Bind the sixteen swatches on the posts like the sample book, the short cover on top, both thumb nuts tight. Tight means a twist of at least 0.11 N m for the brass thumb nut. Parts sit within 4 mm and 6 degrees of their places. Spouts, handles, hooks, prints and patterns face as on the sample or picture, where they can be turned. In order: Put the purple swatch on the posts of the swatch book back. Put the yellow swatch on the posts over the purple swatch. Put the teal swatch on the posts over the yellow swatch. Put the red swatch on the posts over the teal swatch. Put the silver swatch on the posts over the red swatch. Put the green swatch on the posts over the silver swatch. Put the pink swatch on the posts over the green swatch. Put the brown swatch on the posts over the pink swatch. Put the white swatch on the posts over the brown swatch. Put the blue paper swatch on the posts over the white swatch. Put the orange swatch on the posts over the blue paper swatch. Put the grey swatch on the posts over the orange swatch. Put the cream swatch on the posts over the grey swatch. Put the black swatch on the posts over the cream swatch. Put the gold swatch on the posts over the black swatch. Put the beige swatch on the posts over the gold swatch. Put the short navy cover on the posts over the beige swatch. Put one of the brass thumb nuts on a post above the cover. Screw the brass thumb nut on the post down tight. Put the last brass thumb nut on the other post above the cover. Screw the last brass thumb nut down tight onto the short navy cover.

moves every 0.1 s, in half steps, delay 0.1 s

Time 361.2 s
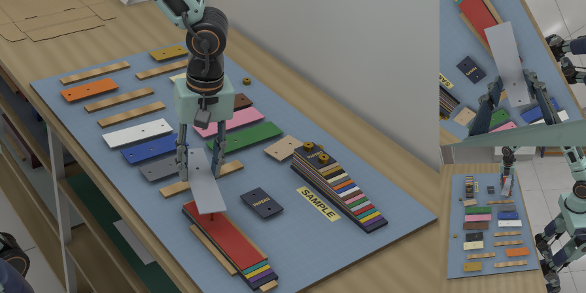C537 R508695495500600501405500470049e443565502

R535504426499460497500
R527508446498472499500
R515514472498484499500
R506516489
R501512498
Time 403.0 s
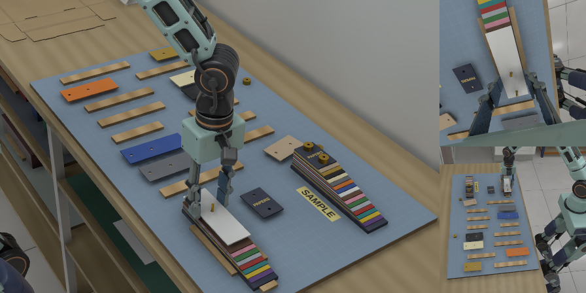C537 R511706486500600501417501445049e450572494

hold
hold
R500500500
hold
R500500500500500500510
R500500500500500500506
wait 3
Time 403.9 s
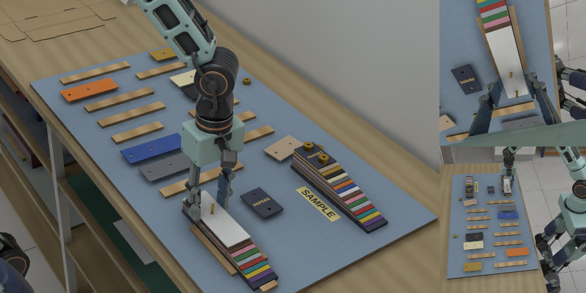C537 R511707486501600501417501445049e451573494

hold
R500498500
R500492500
R500480500
R499462502500502500500
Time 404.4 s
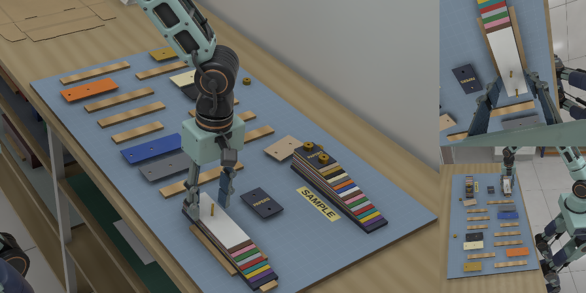C537 R511705486501600501417501445055e451573494

R494452506502506501500
R484462521502518501500
R477478535499532502500
R466490550499544502500
R459498560500554500500
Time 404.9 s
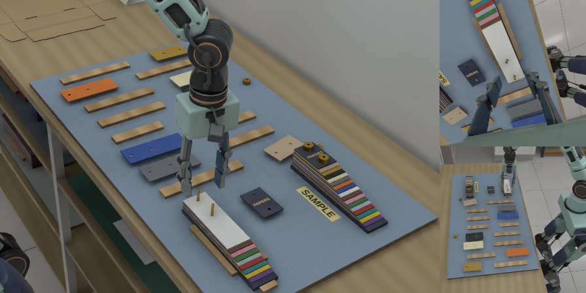C537 R507696491500600501408501461055e445566498

R457500563500558500500
R455500567499560502500
R455500567499560502500
R456500565500560500500
R454500564500560500500
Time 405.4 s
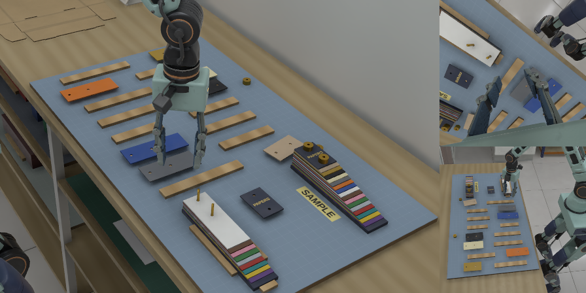C537 R495696510501600501401501516055e438561511

R456500565499560502500
R455504567501560503500
R455510567500560500500
R458522561500558500500e483502552
R460530558500552500500
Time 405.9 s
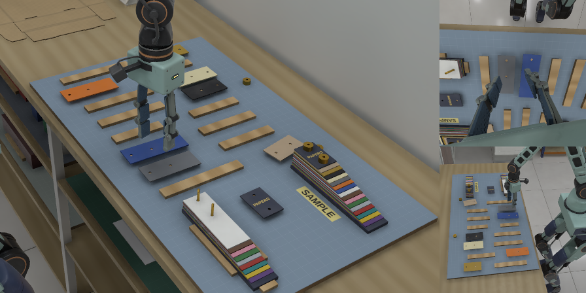C537 R482698528501600500426500567055e430557523

R470532543500538500500
R481528526502526501500
R491518513502514501500
R497510505
hold
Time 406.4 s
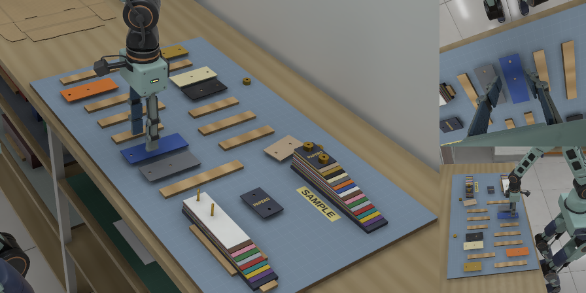C537 R476705536501600500447500585055e430560533

hold
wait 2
R500502500
R500506500
R500516500
R500524500
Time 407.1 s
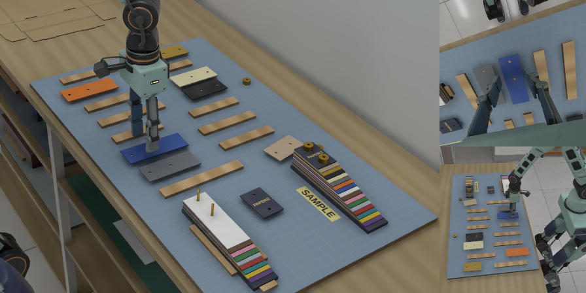C537 R476706536501600501447500585055e431561533

R500528500
R500526500
R499518502
R502508501
hold
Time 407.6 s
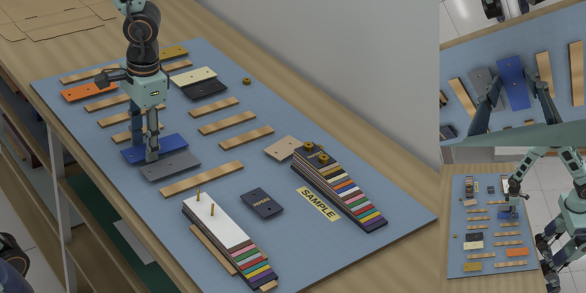C537 R476712537500600501447500585055e436564534

hold
R500500500500500500491
hold
hold
hold
